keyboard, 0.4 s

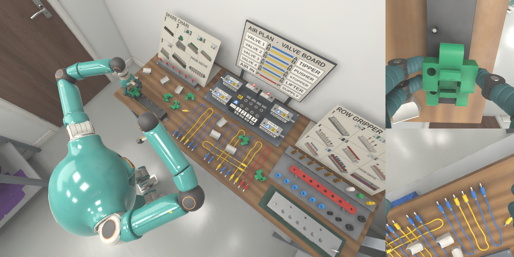R -188 817 253, 0 100 0, -47 0 88, 126, tips 0 -75 146, 12 74 147, -12 74 147. L -412 962 621, 1 100 -4, -63 -3 -78, 49, tips 0 34 145, 12 -33 146, -12 -33 146. Base. Camera 1905, -5 93 36, 100 6 0

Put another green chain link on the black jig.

L> f12 x15
